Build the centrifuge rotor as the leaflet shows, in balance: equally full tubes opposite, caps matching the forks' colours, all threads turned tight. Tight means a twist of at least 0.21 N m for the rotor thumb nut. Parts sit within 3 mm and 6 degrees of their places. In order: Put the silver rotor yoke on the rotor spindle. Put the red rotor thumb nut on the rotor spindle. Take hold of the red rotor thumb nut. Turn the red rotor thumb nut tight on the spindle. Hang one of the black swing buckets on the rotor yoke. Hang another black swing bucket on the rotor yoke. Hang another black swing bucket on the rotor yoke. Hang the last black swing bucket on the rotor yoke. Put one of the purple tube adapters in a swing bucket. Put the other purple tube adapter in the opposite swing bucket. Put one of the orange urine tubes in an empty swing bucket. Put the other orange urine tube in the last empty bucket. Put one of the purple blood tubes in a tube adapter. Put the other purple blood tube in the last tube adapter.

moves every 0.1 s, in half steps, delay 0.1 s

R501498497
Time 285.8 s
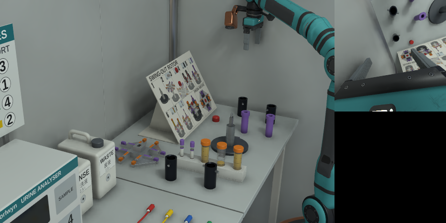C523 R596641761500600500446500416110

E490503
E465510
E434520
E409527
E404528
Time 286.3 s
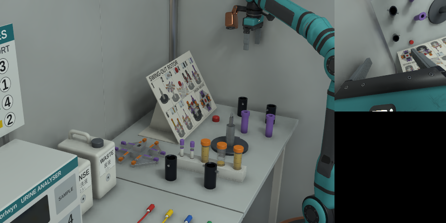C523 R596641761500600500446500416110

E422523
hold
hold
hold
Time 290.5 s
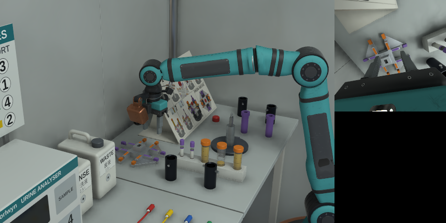C523 R489698663500600500583500444056

R453526482500484500500
R470516488500490500500
R484508493500494500500
hold
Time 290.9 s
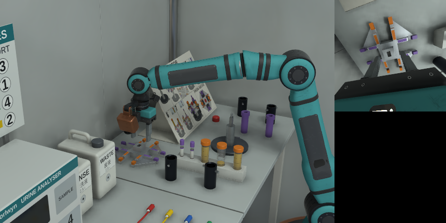C523 R479704659501600500588500453056

hold
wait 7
R503496501
R505494502
hold
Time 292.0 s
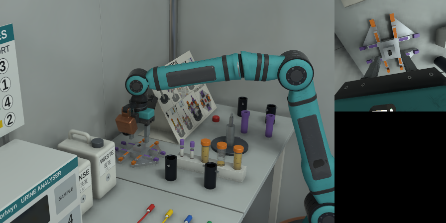C523 R478704658500600500589500454056

hold
hold
hold
R502506499
R500516500501500502500
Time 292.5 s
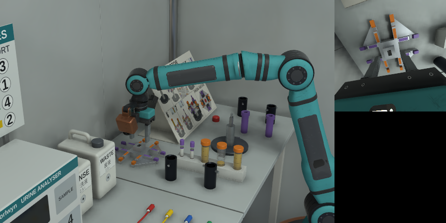C523 R479704659500600500589500454056

R500530500
R501538502
R503538501
R503532501500500500495
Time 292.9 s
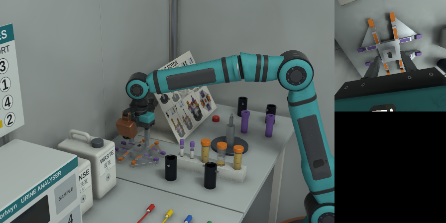C523 R478709658500600500589500454056

R503524501
R503514501
hold
hold
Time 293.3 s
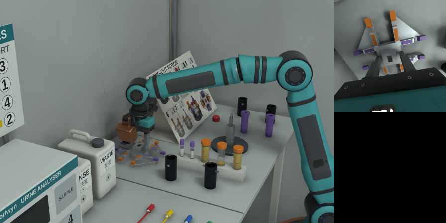C523 R478713659500600500589500454051

R502498499
R502498499498500501474
hold
hold
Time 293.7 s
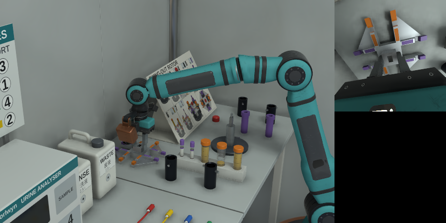C523 R478713658500600500589500454036

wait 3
R503488501
R503476501
R504450500
R506422499
R516396496
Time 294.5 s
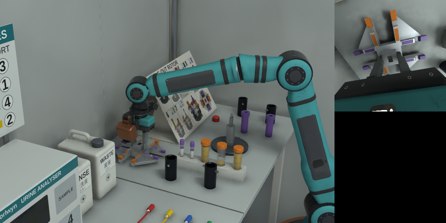C523 R478712658500600499589500454036

R528378493
R550372488
R573374485
R596390486
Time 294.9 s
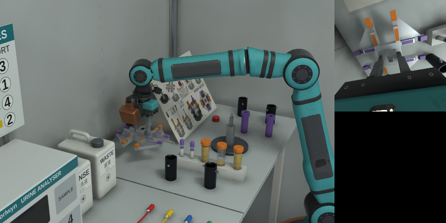C523 R483693657500600500589500454036

R614404493
R627420507500498500500
R631428518
R635434532
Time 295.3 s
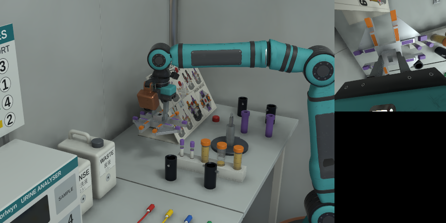C523 R500678656500600500589500455036

R634438540
R635446546
R635454551
R636466553
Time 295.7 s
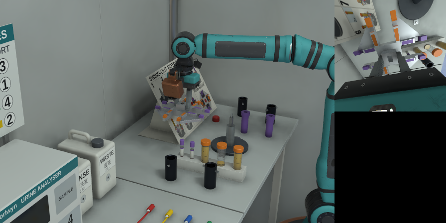C523 R519671661500600499589500455036

R640478553
R641490550
R641502545
R632512539
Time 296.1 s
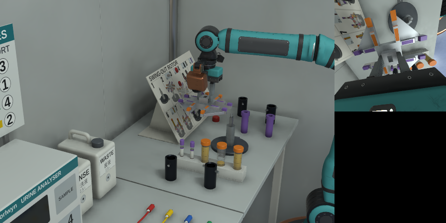C523 R540667669500600499589500455036

R619518532502500499500
R599520524
R579518519
R555512513
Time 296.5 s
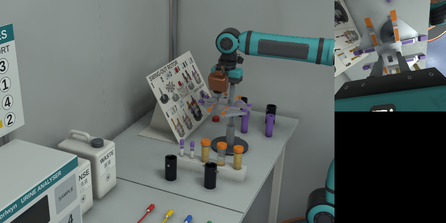C523 R561670675500600500589500455036

R538508508
hold
hold
R504496500
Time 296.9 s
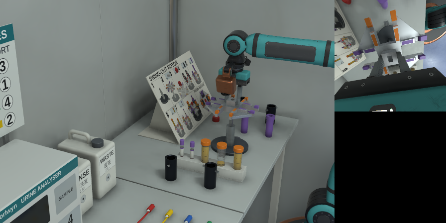C523 R567673677500600500589500455036

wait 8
R501494497
hold
hold
hold
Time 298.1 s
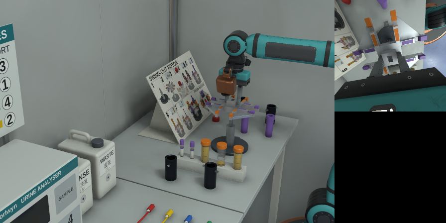C523 R567673677500600500589500455036

R502500499
R502504499501498502500
R502514499
R502518499
R504520498500500500500
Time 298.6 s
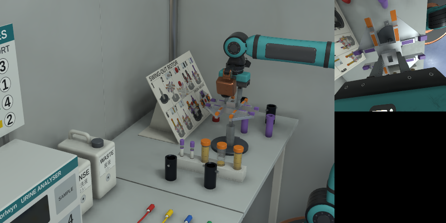C523 R567675677499600500590501456036

R502518499
R502514499
R502510499
R502508499
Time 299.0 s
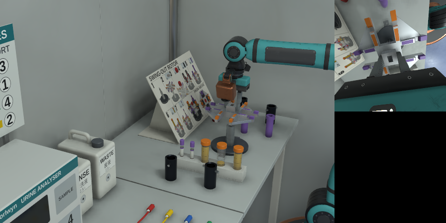C523 R567678677500600500590501456036

R504508498
R502510499
R502516499
R502522499
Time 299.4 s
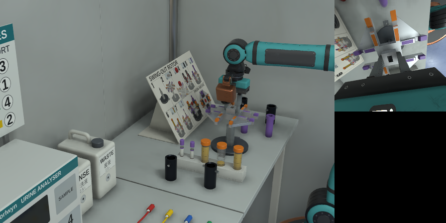C523 R567680677500600500590500456036

R502526499
R504528498
R502526499
R502522499
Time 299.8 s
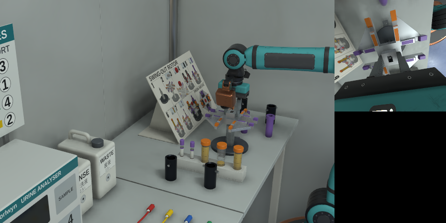C523 R567686677500600500590501456036

R502514499
R502508499
R502502499
hold
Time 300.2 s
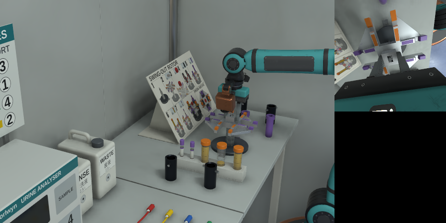C523 R567689677500600500590500456036

R502496499
hold
hold
R502498499500500500510
hold
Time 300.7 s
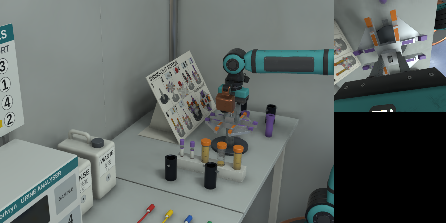C523 R567690677500600500590501456036

hold
hold
R502494499
R502486499
R502474499
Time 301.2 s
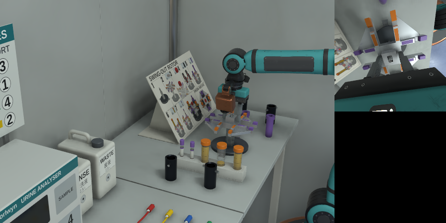C523 R567689677500600500590500456046

R503462501
R502456508
R501454524
R498462550500500500505
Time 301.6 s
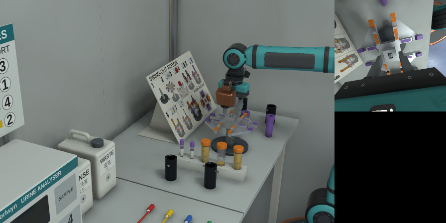C523 R567685677500600500590500456046

R494472583
R490486607
R487502622
R487520627
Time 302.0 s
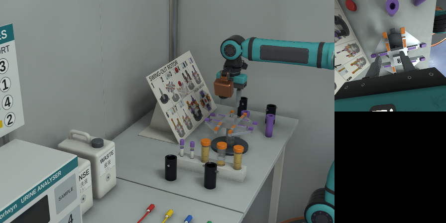C523 R566680690499600500590500456051

R484536626502498499500
R484548622
R481560616
R482570611
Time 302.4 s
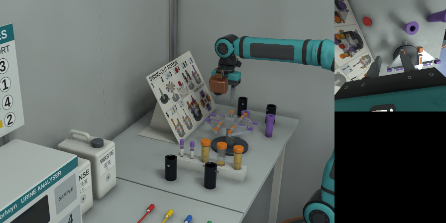C523 R563685710500600499590500457051

R485578607
R488580599
R490578591
R493570579501498502500
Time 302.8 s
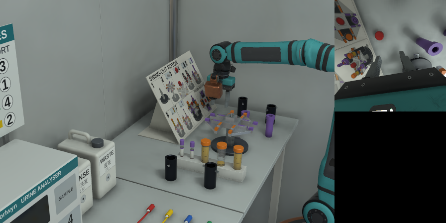C523 R560697727500600500590500457051

R495560564
R496544548
R498530534
R499518521502500499500
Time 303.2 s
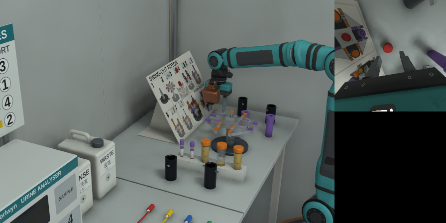C523 R559707737499600499591500458051

hold
hold
hold
hold
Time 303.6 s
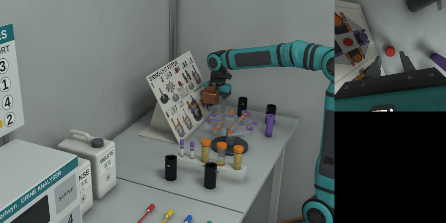C523 R559709739500600500591500458051

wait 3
R502506499
R502518499
R502532499
R501542497
R501542497
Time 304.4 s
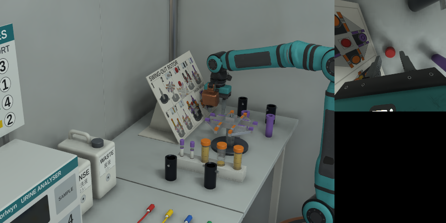C523 R559711739500600500591500458051

R501536497500500500496
R502524499
R502514499
R502506499
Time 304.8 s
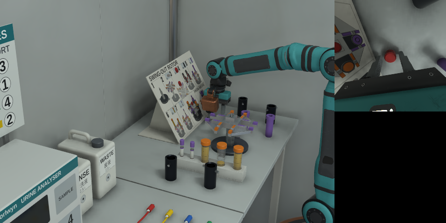C523 R559718739500600500591500458047

hold
hold
R501498497500500500476
hold
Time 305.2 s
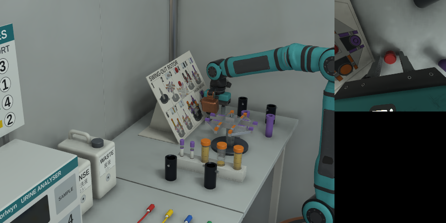C523 R559719739500600500591500458047

hold
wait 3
R502488499500500500490
R502478499500498500500
R502458495500492500500
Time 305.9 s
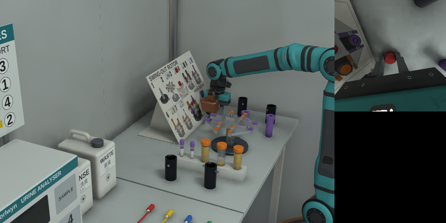C523 R559719739500600500591500458031

R503444488500484500500
R505426472500474500500
R507414456500464500500
R510408436500458500500
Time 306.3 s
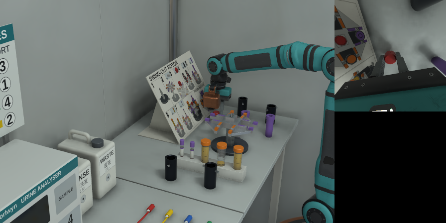C523 R559713738500600500593500462031

R512406422500454500500
R514408412500454500500
R514412406500452500500
R515418399500452500500
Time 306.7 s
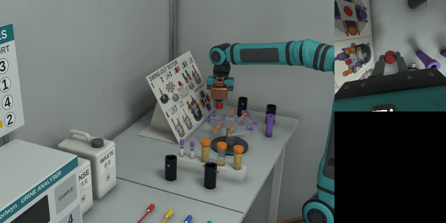C523 R561697727500600500599500487031

R517422395498452500500
R519428392498452500500
R518434389498452500500
R516444383498452500500
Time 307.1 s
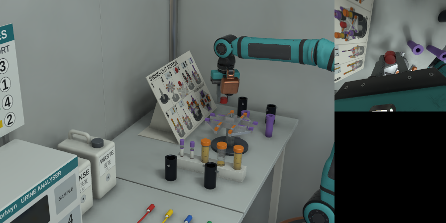C523 R563684711500600500599500514031

R517454379498454500500
R514472381498456499500
R513488390500458500500
R509502406498464499500
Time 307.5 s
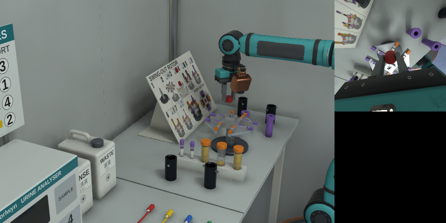C523 R566676692500600500592500539031

R508510424498472499500
R505512446498480499500
R504512463500486500500
hold
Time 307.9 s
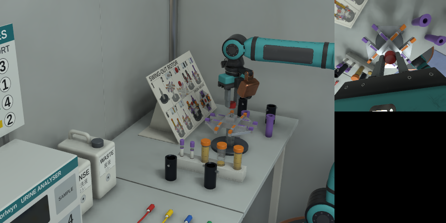C523 R567677679501600500584499554031

hold
hold
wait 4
R501502498
R501506498
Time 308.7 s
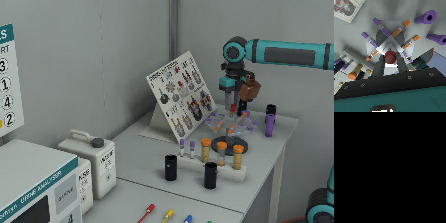C523 R567679677500600500582500557031

R501514498
R501518498
R501520498
R503520500
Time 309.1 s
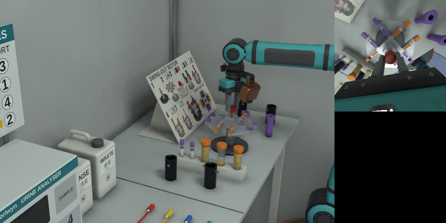C523 R567680677500600500582499557031

R503516500
R503510500
R501506498
hold
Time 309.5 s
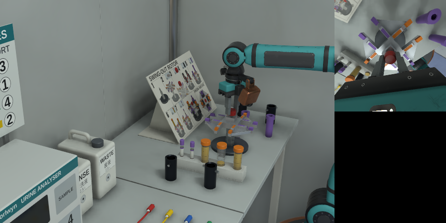C523 R567683677500600501582499557031

hold
hold
R501498498499544502500
R501500498499586502500
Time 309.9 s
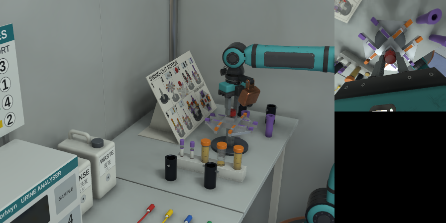C523 R567684677500600500582499557031

R501500498499624502500
R501500498499636502500
R501500498499640502500
R502500498500640502500
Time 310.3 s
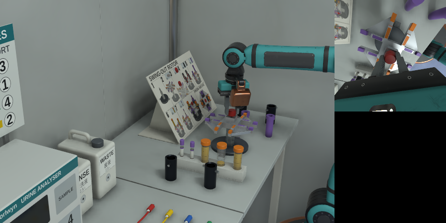C523 R567684677500600500599500516031

R502500498500640502500
R501500497501640502500
R502500499501640502500
R502500499500640503500
